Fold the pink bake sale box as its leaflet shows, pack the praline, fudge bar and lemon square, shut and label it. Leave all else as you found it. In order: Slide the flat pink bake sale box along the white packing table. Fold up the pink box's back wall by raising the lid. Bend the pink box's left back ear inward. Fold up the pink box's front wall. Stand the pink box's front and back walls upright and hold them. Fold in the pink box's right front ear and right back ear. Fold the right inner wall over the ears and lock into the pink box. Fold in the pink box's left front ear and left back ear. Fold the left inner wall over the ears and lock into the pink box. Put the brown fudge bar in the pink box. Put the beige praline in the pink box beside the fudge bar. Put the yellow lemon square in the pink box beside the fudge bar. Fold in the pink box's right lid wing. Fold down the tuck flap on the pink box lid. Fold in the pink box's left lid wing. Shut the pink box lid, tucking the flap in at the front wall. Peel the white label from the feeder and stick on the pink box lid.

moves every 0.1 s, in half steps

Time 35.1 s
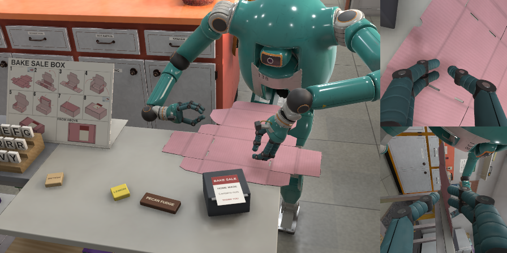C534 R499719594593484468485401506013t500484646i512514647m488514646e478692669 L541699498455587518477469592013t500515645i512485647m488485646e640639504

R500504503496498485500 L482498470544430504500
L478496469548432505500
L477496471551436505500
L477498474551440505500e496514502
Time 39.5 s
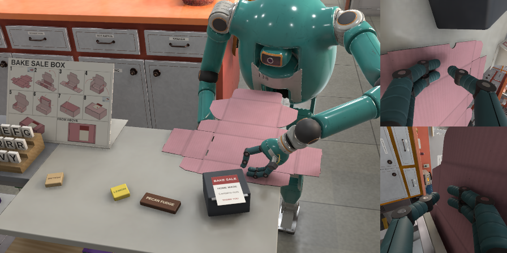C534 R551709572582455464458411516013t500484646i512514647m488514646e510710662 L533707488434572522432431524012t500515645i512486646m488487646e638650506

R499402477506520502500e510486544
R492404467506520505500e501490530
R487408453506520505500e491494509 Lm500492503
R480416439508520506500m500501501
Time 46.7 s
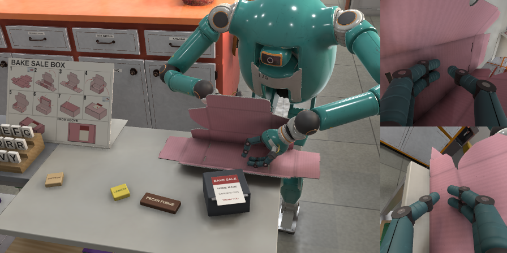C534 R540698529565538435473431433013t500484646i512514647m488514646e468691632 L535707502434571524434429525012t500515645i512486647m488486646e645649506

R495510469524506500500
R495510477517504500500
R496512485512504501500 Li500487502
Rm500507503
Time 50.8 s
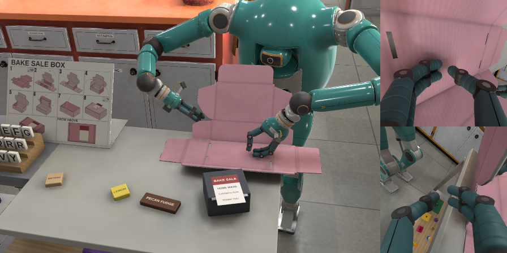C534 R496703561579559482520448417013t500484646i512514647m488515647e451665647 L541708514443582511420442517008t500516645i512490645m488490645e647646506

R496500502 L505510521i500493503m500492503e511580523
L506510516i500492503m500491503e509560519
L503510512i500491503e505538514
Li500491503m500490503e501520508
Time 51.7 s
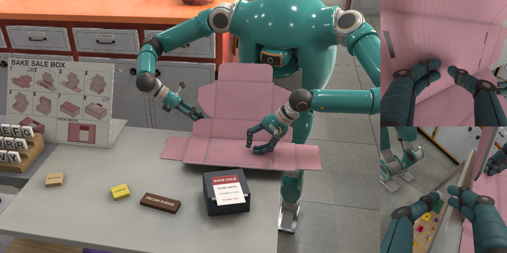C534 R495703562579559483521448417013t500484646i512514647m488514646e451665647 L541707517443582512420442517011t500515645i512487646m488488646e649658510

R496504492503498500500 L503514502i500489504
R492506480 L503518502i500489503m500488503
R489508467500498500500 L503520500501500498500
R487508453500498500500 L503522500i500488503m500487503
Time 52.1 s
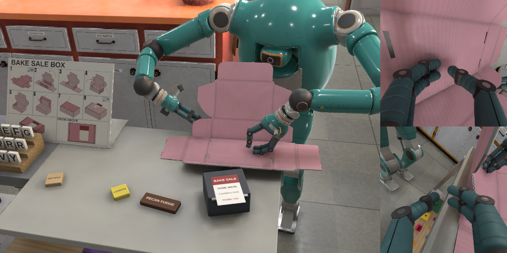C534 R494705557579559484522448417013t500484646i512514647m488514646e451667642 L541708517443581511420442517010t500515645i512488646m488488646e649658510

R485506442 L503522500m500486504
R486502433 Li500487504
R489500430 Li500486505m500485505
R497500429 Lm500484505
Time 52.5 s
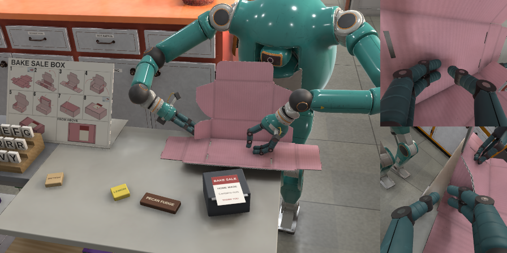C534 R491705543580559485523449417012t500484646i512514647m488514646e453670628 L541708517443581511420442517010t500515645i512488646m488488646e649658510

R506502433i500501500 Li500485505
R518502437 Lm500483505
R530502441 Li500485504
R529498442i500502500 Li500484504
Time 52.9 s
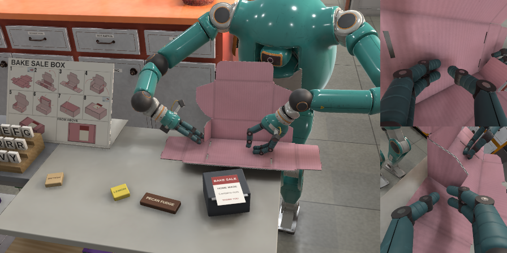C534 R496705530580559486523449417012t500484646i512513646m488514646e456672614 L541707517443581511420442517011t500515645i512487646m488488646e649658510

R520494438 Lm500482504
R503486434496498505500e513480433 Lm500482505
R488480425493492513500 Li500484505
R481472420490484525500 Li500483504m500482505
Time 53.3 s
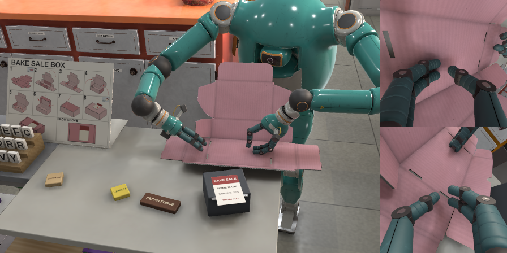C534 R496702515576563487530448420013t500484646i512515646m488514646e460668600 L541707517443581511420442517011t500515645i512487646m488487646e649658510

R486468421484476536500i500499500 Lm500481505
R490466421481470543500 Li500483504
R493466421481466548500
R498476424482464549500
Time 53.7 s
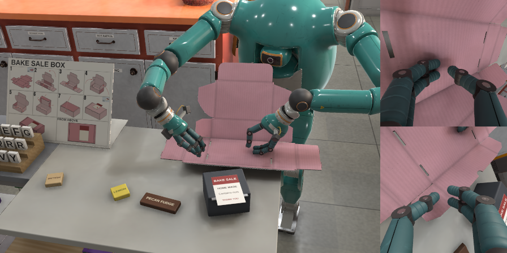C534 R494695499555583492563453438013t500484646i512514646m488514646e468654580 L541707517443581512421442517012t500515645i512486646m488487646e649658510

R501488427484464550500 Lm500481504
R505502432488464548500 Li500483504
R510514438492464546500 Lm500480504
R511516451493470537500 Li500483504
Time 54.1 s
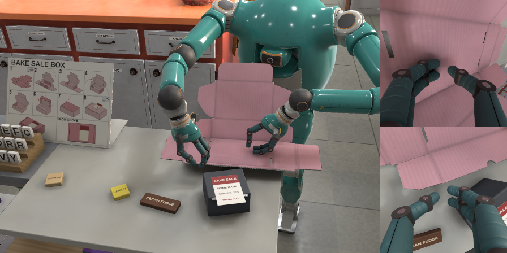C534 R495696485525597496589475463013t500484646i512514646m488514646e484643564 L541707517443581512421442517012t500515645i512486646m488486646e649658510

R507512466494480525500
R501508481497490515500 Lm500480505
Li500483504
R499502494
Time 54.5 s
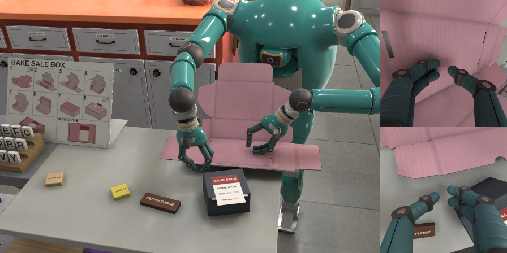C534 R495697482516599495594483469013t500484646i512514646m488514646e491640560 L541707517443581511421442517012t500515645i512486646m488486646e649658510

hold
Lm500480505
hold
Li500483505
hold
R500504497
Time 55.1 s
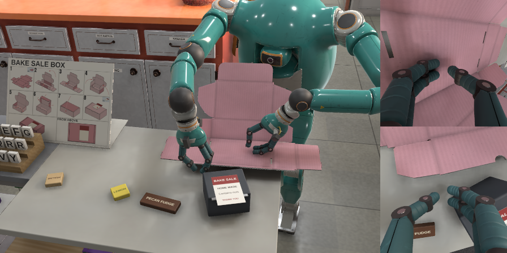C534 R495697482517599495594483469013t500484646i512514646m488514646e491640559 L541707517443581512421442517013t500515645i512485647m488486647e649658510

Li500483504
hold
hold
R503510500
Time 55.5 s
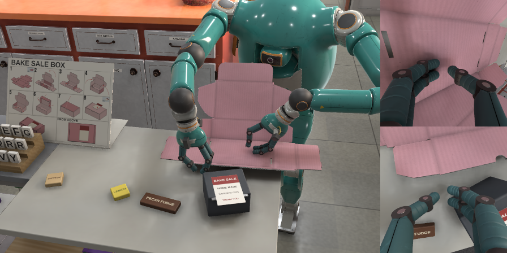C534 R495698482517598495594483469013t500484646i512514646m488514646e492640559 L541707517443581511421442517013t500515645i512485647m488485647e649658510

R504520501500498500500
R509532501
R513540502
R514538508501500498500
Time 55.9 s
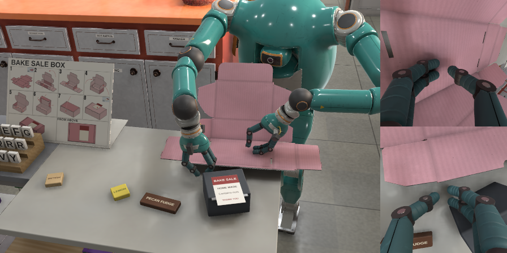C534 R498705483517598495594483470013t500484646i512514646m488514646e491644560 L541707517443581511421442517013t500515645i512485647m488485647e649658510

R513528512502500497500 Li500484503
R514510518502500494500
R519496526500500490500
R521486530499502487500e449512533 Lm500480504
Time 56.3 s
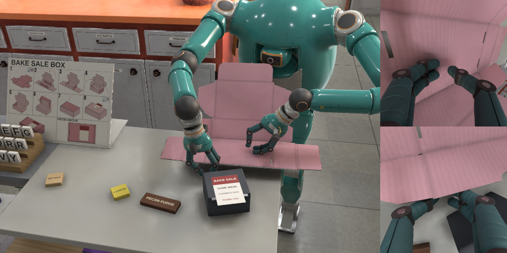C534 R502705487522597495593477469012t500484646i512514646m488514646e485649564 L541707517443581512421442517013t500515645i512485647m488486647e649658510

R525480533501502486500i500501500
R530480534501502488500
R531478532500504490500
R530482534499504487500i500502501
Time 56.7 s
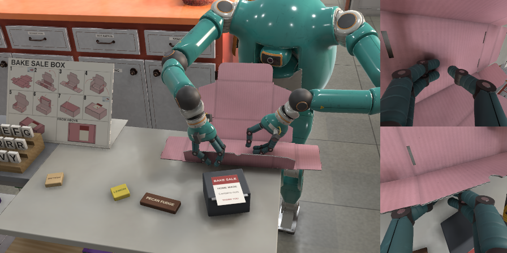C534 R508700495530595494589470467013t500484646i512513646m488514646e476651571 L541707517443581512421442517013t500515645i512485646m488486647e649658510

R528488537499502484500i500502501 Li500484504
R525496540499502484500i500502501
R524502542499502484500
R519508538499502484500
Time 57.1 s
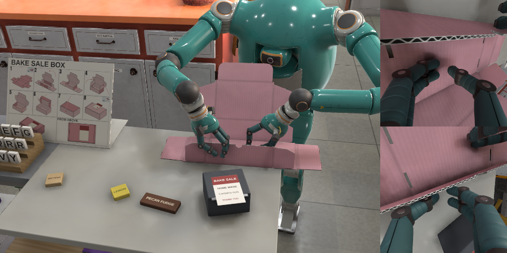C534 R513699503540591492585459466012t500484646i512513646m488514646e470656578 L541707517443581512421442517013t500515645i512485647m488486647e649658510

R511510530499502484500i500504501
R495512511503508482500i500502500
R482514494510518480500i500500499
R464516479517532473500 Li500485504
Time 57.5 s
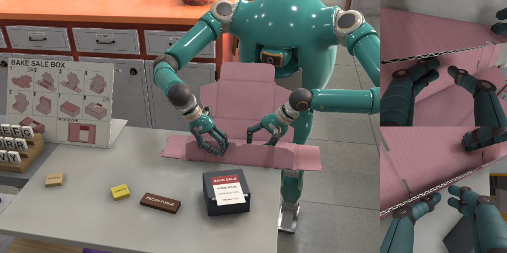C534 R512700505550586491577451460010t500487644i512516647m488514646e467660583 L541707518443581512421442517013t500515645i512485647m488485646e649658510

R448518470521542468500i500499500
R434516472520546465500t500496501
R422516481521548464500
R414518490521552464500
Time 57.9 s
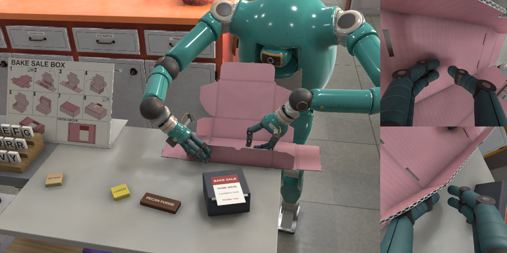C534 R497703500568571483541444428013t500484646i512515647m488514646e468662583 L541707518443581512421442517013t500515645i512485647m488485646e649658510

R416516496519550467500 Lm500481505
R430514509515538472500
R449512520512526477500
R476508537508510486500
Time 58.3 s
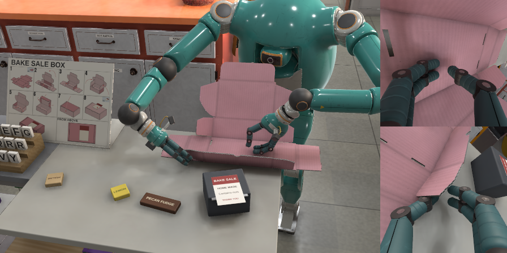C534 R484705503576560473510448415014t500483646i512515647m488514646e466664588 L541707518443581512421442517013t500515645i512485647m488485647e649658510

R500504552504496495500e471516553
R519502556501490498500t500501500e472514556
R531504552501488498500
R543504543500488500500
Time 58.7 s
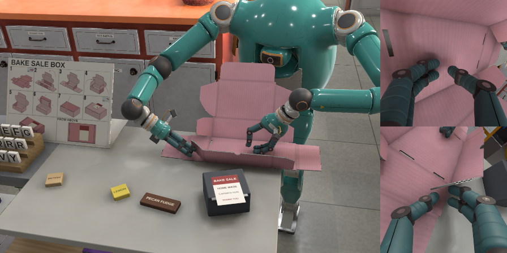C534 R488705513578559477514448416014t500484646i512516647m488514646e460668599 L541707518443581512421442517013t500515645i512485647m488485647e649658510

R551504532503490500500 Lm500482505
R542500520508496499500
R522500514515504496500i500499500 Li500486504
R489498515529518494500i500499500
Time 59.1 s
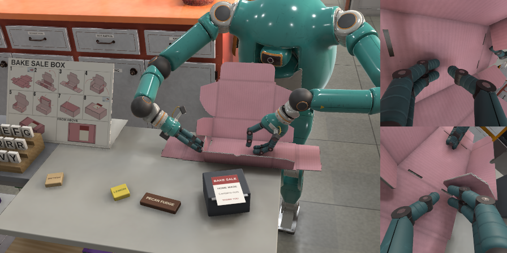C534 R496705520579559483514455412013t500484646i512514647m488514646e459670604 L541707518443581512421442517013t500515645i512486647m488485647e649658510

R464498519540528489500
R456498523543538489500
R463500528541544488500
R473500530535546488500
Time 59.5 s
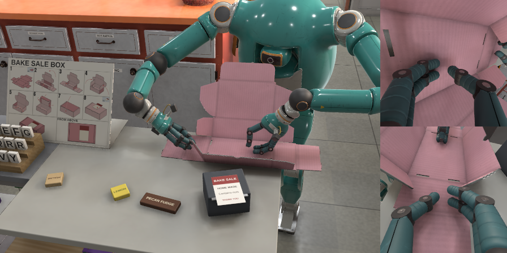C534 R488704525578558478484484403013t500484646i512514647m488514646e456668610 L541707518443581512421442517013t500515645i512486647m488486647e649658510

R482502529531544491500 Li500485503
R488500521525534493500i500501500
R491500513515524496500e485488534
R495502506507512497500 Lm500482504
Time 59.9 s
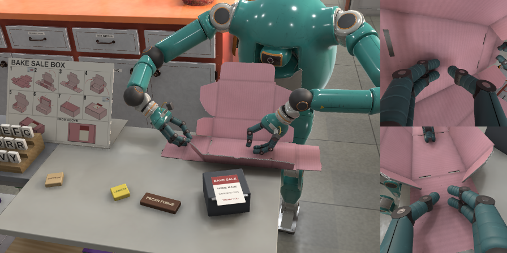C534 R485704530574559469462500408013t500484646i512515647m488514646e452667621 L541707518443581512421442517013t500515645i512486647m488486647e649658510

hold
hold
Rm500501500
R500502497t500487503i500513503m500514503
Rt500456503i500538503m500538503
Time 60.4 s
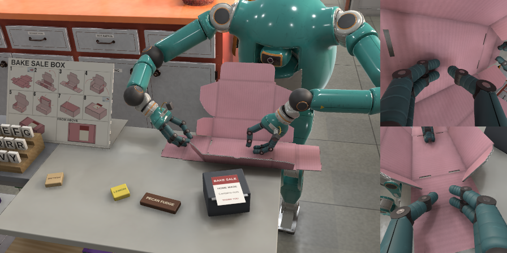C534 R485704530575559469462500408027t500477648i512521649m488521648e452667622 L541707518443581512420442517013t500515645i512486647m488486647e649658510

Rt500431491i500570492m500570492
Rt500435481i500569482m500569482
Rt500456479i500550479m500544484 Lm500481505
Rt500477484i500526484m500526484
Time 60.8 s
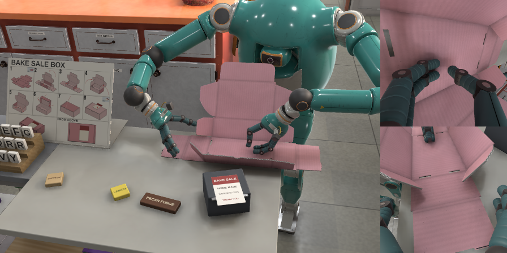C534 R485704530575559469462500408126t500407633i512595634m488592636e452667622 L541707518443581512420442517013t500515645i512486647m488486647e649658510

Rt500489492
hold
Rt500494494
hold
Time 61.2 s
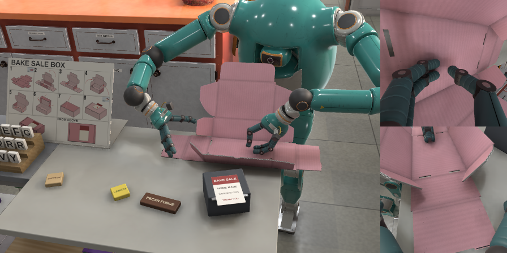C534 R485704530575559469462500408126t500398626i512602629m488601629e452667622 L541707518443581512420442517013t500515645i512486647m488486647e649658510

R501502498
R510506503500504497500
R521508505499508494500
R534510507497510490500
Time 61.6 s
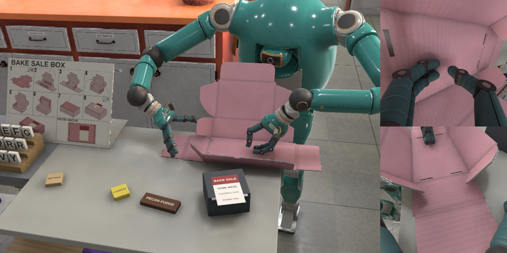C534 R487705530575557467459500409126t500398626i512602629m488602629e452668624 L541707518443581512420442517013t500515645i512486647m488486647e649658510

R544508504497508490500
R548508498
R547504489500502497500 Li500485504
R540504482
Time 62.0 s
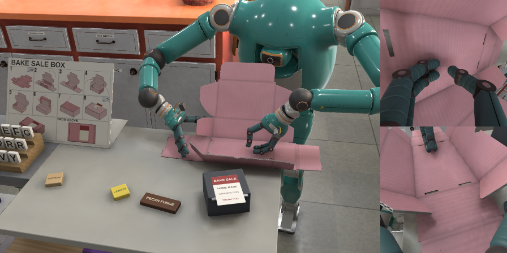C534 R499706530576553463455501410126t500398626i512602629m488602629e453671627 L541707518443581512420442517013t500515645i512486647m488486647e649658510

R532502476
R519502470500496500500
R511502464500494500500
R506502465500490500500
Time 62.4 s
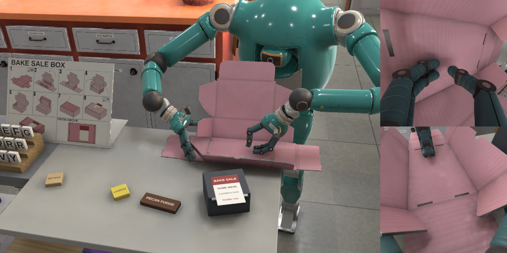C534 R503706524577553465459501409126t500398625i512602629m488602629e455673620 L541707517443581512420442517013t500515645i512485647m488486647e649658510

R508502471500484500500
R512500479500478500500
R515500486500476500500
R513500492500480500500
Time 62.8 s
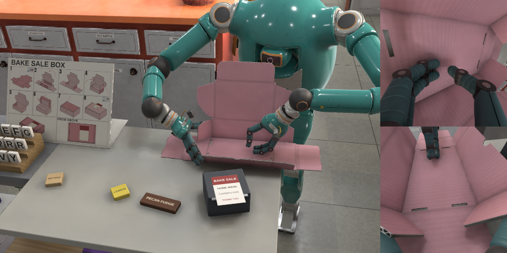C534 R505705521582553478473501404126t500398625i512603628m488602629e458673610 L541707517443581512420442517013t500515645i512485647m488486647e649658510

R508500496500486500500
hold
Lm500481504
Ri500497502
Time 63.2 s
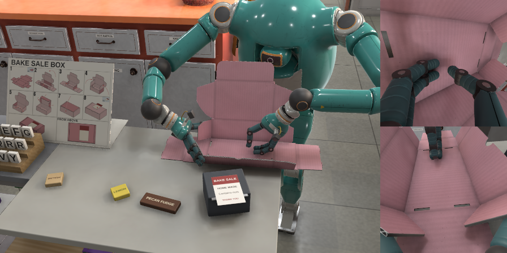C534 R506705521583553480476501403126t500398625i512605627m488602629e459673607 L541707517443581511420442517013t500515645i512485647m488485647e649658510

hold
Rm500494504
R506504502m500487508
R505504504m500487508 Li500486503
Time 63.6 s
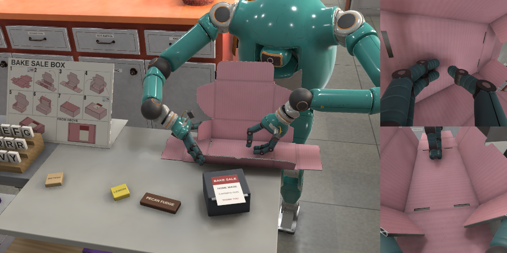C534 R506705521583553480476500403126t500398625i512603628m488593634e459673607 L541707517443581511420442517013t500515645i512485647m488485647e649658510

R507502507m500488507
R506502512m500489507 Li500487503
R505504514m500489507 Li500487504
R505504514t500504503i500497502m500497501
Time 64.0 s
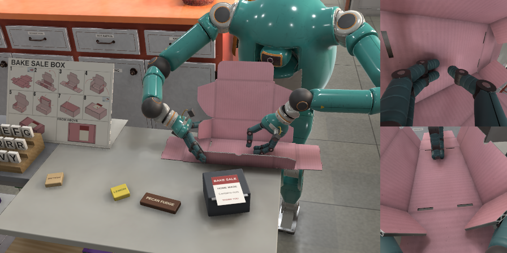C534 R506705522583553480476500403126t500398625i512601629m488587639e459673609 L541707517443581511420442517013t500515645i512485646m488485647e649658510

R506504512502496501500t500512508i500492506m500490504
R507506510500496500500t500519512i500486510m500481507
R505508506500496500500t500518511i500485510m500478509
R505510506499496502500t500515509i500486508m500475510
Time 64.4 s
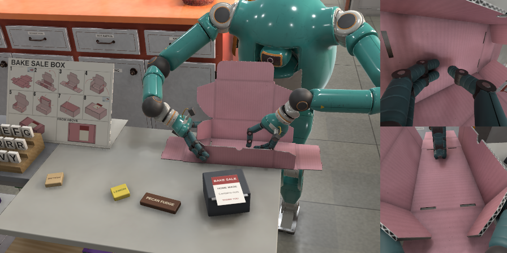C534 R506705524582553479477498403126t500414636i512590638m488584639e458673611 L541707517443581511420442517013t500515645i512485647m488485647e649658510

R508512506499498502500t500511506i500490505m500473510 Li500488504
R510512507500498500500t500512506i500489504m500469511e498500506
R511512508500496500500t500511505i500489504m500468511
R510514510t500510505m500467511
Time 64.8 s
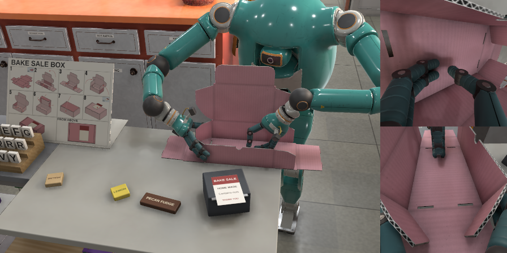C534 R506705524581553477476495403126t500422641i512583640m488580642e457673612 L541707517443582512420442517013t500515645i512485647m488485647e649658510

R511514508501494498500i500492503m500467510 Lm500482504
R513514509i500492503m500466509
Rm500466509
R513514509m500465509 Li500488504
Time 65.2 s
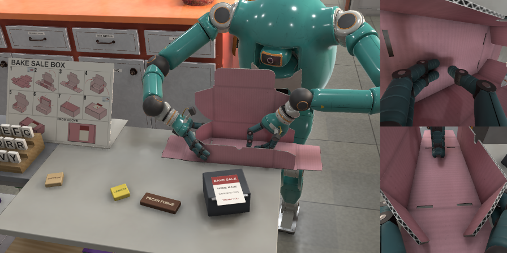C534 R506705524581553476475494403126t500423642i512582640m488579643e457673613 L541707517443582512420442517013t500515645i512485647m488485647e649658510

Rt500506502
Rm500464509
Rt500512505i500489505m500478508
Rt500513505
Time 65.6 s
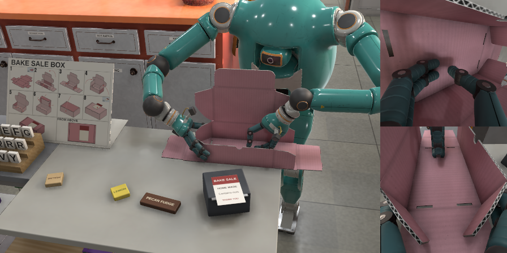C534 R506705524581553476475494403126t500424642i512582640m488580643e457673613 L541707517443582512420442517013t500515645i512485647m488485647e649658510

Rm500477508
Rt500510503i500488505m500475508 Li500489503m500483504
Ri500487505 L500524497
L501518491498502499500
L505506486494508501500
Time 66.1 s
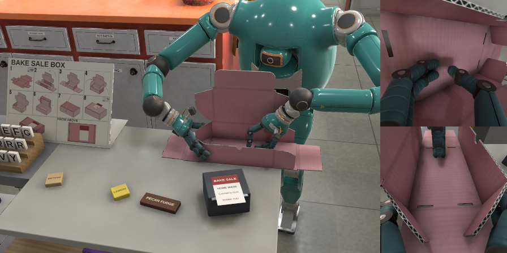C534 R506705524582553477476495403126t500424643i512582640m488580643e457673613 L542707517444582512420443519014t500515645i512484647m488484647e649658510

R513512507 L513490475490514503500
Rt500517506i500482508m500469510 L524478470485520507500i500492503m500485504
Rt500519507m500470509 L541476478479530512500i500499500m500490502
R503510507t500522507 L556482484471540516500i500508498m500498501
